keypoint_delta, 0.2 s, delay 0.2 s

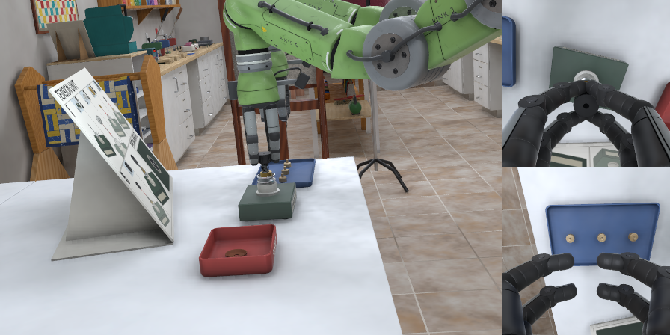R 30 239 1373, 0 100 0, -13 0 -99, 21, tips 19 -19 131, 18 18 130, -18 19 131, -18 -18 131. L -3 251 1115, 0 100 0, 6 0 -100, 0, tips 19 6 146, 18 -7 146, -18 -6 146, -18 6 146. Base. Camera 1262, -2 24 97, 99 10 0

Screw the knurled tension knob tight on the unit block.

R500500500501500504500500496t500500500i500500501m500500500r500500500 L500499501484500505516500492t499493497i500512494m500511495r500488494 B500500500
